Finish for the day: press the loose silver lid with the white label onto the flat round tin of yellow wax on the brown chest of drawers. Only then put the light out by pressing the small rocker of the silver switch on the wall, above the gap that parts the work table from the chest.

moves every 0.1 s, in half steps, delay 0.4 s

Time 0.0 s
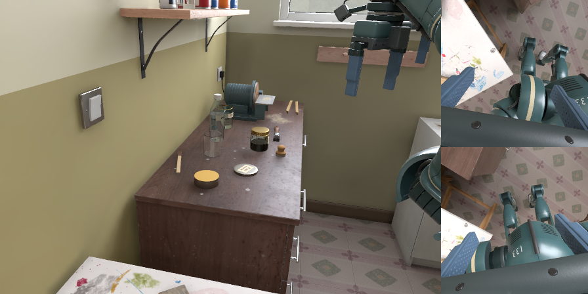C523 R617531467501600501584499554110e686507472 L575538416501600500584500554110e584518351

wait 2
L496500498502498499500
L488502497506496498500
L481502495510494497500
L472502494512494496500e492516483
L465504491515492493500e491520479
L460508491517488492500e485528474
L451512490520486490500e478534472
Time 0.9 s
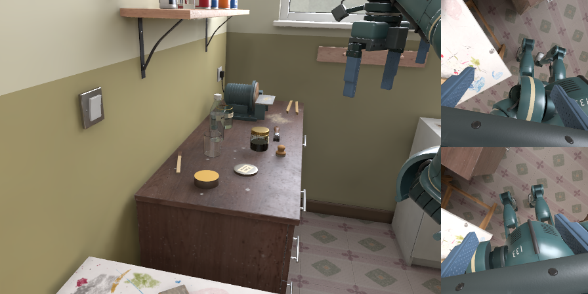C523 R617531468501600500584499554110e686507472 L573538415502600504583496556110e582520349

L443516489523486490500e477540470
L437520488524484489500e474546470
L431526490526484488500e469552471
L427534494526484485500e464558473
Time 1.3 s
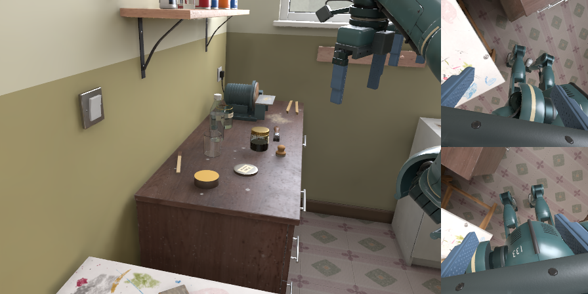C523 R617531467501600500584499554110e686507472 L564540414507598517577484561110e579526343

L425542498525484483500e462564477
L424550503525484483500e461568482
L423558512525486483500
L426566522524488482500
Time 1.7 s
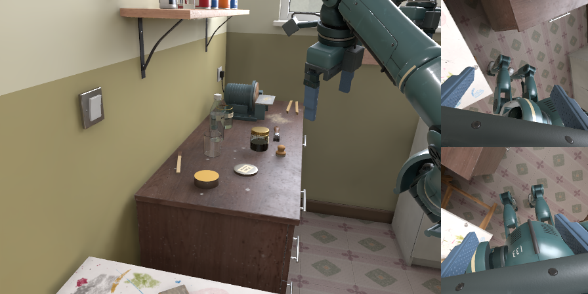C523 R617531467501600500584499554110e686507472 L550546412514592537567464565110e572537337

L430574534521490481500e451574505
L436582548516492482500e448576515
L444586561515494483500e448572525
L455588576511496484500e450568534
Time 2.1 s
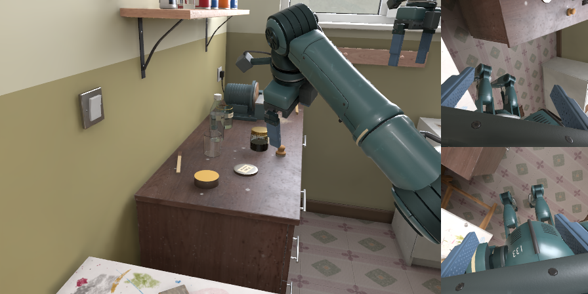C523 R617531467500600500584499554110e686507472 L535556413520582553556446563110e565549334

L468588589507498487500e450560544
L479586600505502491500e447554556
L491584609504504495500e451544564
L503578612502506499500e456534570
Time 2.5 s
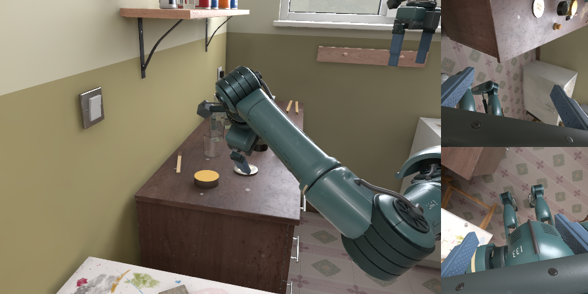C523 R617531467501600501584499554110e686507472 L522574425528571564544431557110e554565338

Re499498498 L514576616498510501500e459526578
L522568617496510505500e461516581
Re500500500 L530560616495512514500e468500586
Re500502500 L536558609494514518500e475490585
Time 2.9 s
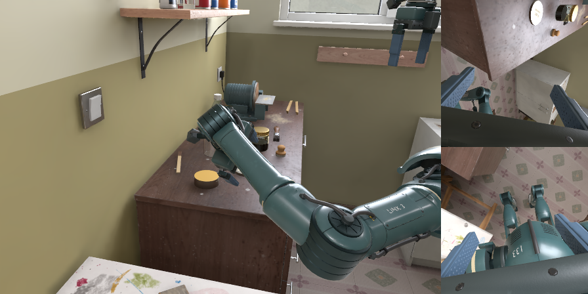C523 R617531467501600501584499554110e686507472 L519594450535567566541426554110e540578354

Re502502499 L535548600493512521500e481482583
L533542591493512523500e487478581
L531536582494514528500e493468576
L525532572495512529500e498462570
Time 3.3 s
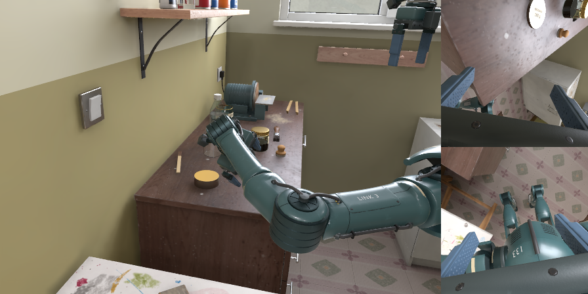C523 R617531468501600501584499554110e686506472 L525607472536571561550431552110e534580368

L518524562496512531500e504458563
L512518554495512532500e508454559
L504512548496510534500e512454554
L498508540497510532500e515452549
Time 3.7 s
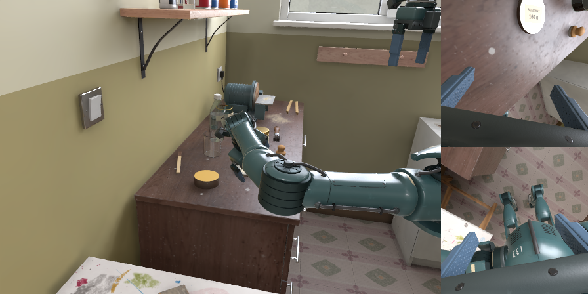C523 R617531468501600501584499554110e686507471 L532616493526581553569446548110e531573390

L493502533497510532500e518454542
L489498529496508531500e519456538
L487494523498506527500e519460531
L485490519500506526500e517466525
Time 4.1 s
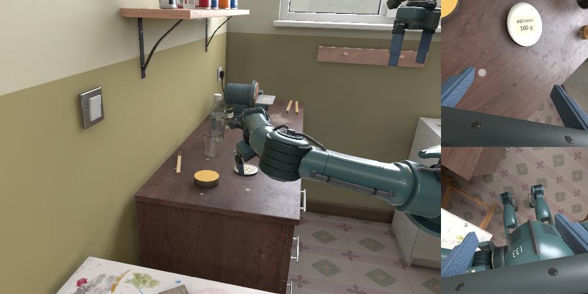C523 R617531468501600501584499554110e686507471 L534619504510587549584467543110e533563402

L484490515498506524500e517468522
L484490512498504520500e518470519
L486490508499504516500e514476515
L489492506500502513500e510482510
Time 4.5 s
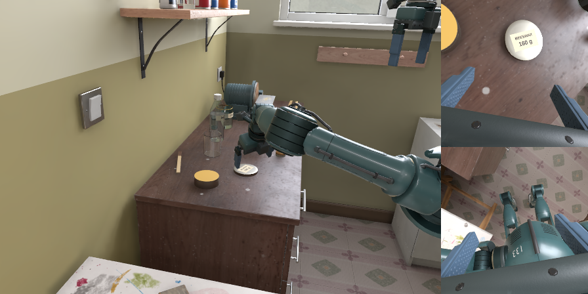C523 R617531467501600501584499554110e686507471 L531618509493588547591486538110e537554409

L494494505499502508500e508488507
hold
hold
hold
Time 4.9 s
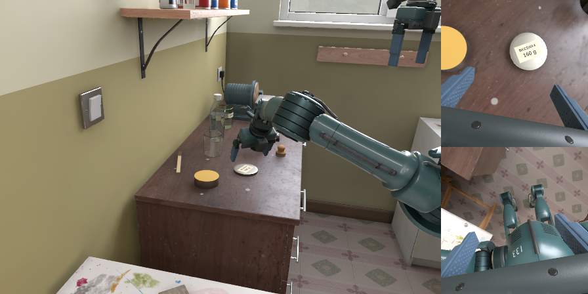C523 R617531467501600501584499554110e686507471 L528616511484587547593499536110e540549412

L500506510500498500500
L502514522497494500500e502514526
L507526538493490498500e505532549
L508536552491488495500e512546567
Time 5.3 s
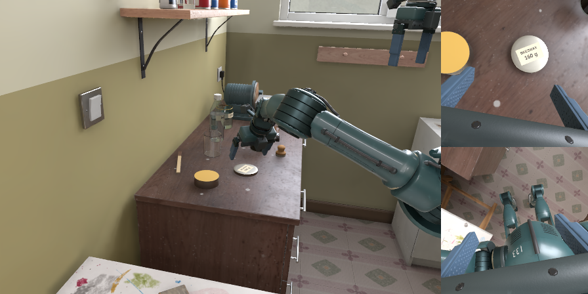C523 R617531468501600501584499554110e686507471 L527616511483587546594500535110e541548413

L508546559489486493500e524546580
L507550561491484495500e534544585
L502552549492486496500
L497554535492488496500
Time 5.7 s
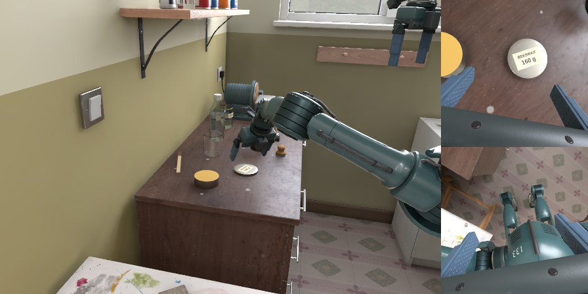C523 R617531467501600501584499554110e686507471 L528621519481589542591500541110e542554423

L493548523
L492538516
L493526508
L496518505
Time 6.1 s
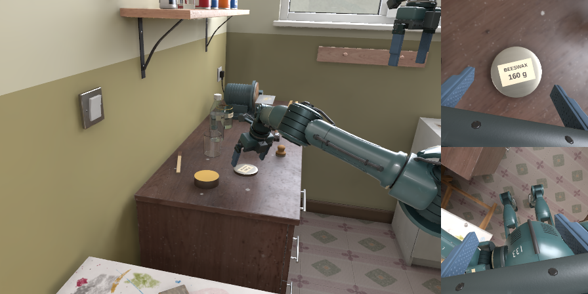C523 R617531467501600501584499554110e686507471 L529632530481592533586500551110e549564439

hold
hold
L500500500500500500465
hold
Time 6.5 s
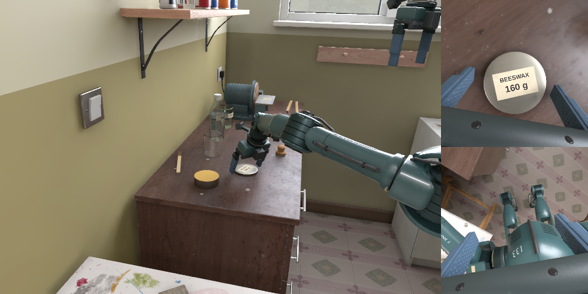C523 R617531468501600501584499554110e686507471 L528639532481593533586500551110e551569442

hold
hold
hold
hold
